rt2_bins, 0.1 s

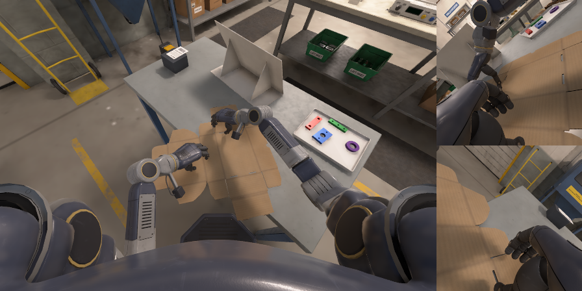R 544 -10 833, 11 17 -98, 54 82 20, 47, tips 15 16 125, 21 78 125, 4 78 125, -12 78 122, -27 80 109. L 358 74 864, 19 -20 -96, -66 70 -28, 47, tips 15 -16 125, 21 -77 125, 4 -78 125, -12 -79 122, -27 -80 109. Base. Head 0 60. Camera 99 0 1453, 49 0 -87, 0 -100 0

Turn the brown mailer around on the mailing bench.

0 128 128 125 128 128 128 130 128 128 128 128 128 128 128 128 128 128 128 128 128 128 128 113 121 125 127 128 130 130 128 128 128 128 128 128 128 128 128 128 128 128 128 128 128 128 128 128 128 128
